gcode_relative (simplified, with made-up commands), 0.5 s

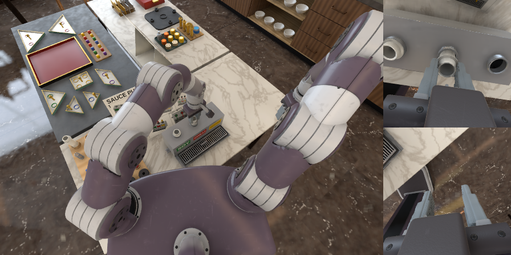R 331 -457 1069, -1 0 -100, 1 -100 0, 48. L 438 -87 957, 0 2 -100, 46 -89 -2, 30. Base. Camera 6 -12 1696, 46 -7 -89, -15 -99 0

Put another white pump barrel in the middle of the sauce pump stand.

T2 G91 G1 X0.5 Y0.2 Z-21.3 A0.0 B0.0 C0.0 S24.1
